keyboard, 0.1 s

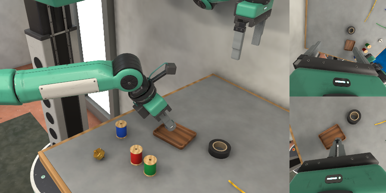R 64 504 643, 50 85 18, 46 -8 -89, 7. L 267 307 708, 0 100 0, -66 0 -76, 110. Camera 588, 0 55 84, 100 0 0

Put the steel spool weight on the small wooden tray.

R> d4 f9 w10 i3 e2 l2 x7
